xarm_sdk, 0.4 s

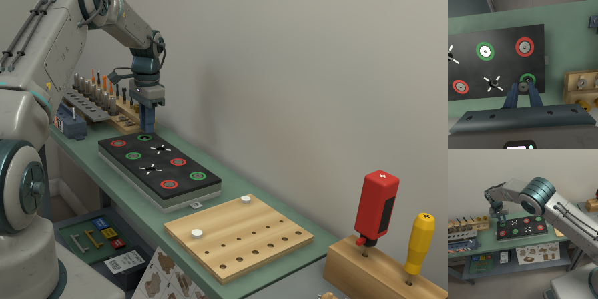R 626 342 80, 0 -1 -100, 24 97 -1, 21. Base. Camera -146 -526 552, 72 56 -42, 63 -77 6
arm.set_servo_cartesian([625.9, 342.2, 79.9, -179.6, -0.1, 166.3])
arm.set_gripper_position(161)
base.move(0.0, 0.0, 0.0)

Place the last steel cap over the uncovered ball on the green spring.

arm.set_servo_cartesian([627.8, 352.9, 73.2, -179.9, -0.1, 166.3])
arm.set_gripper_position(93)
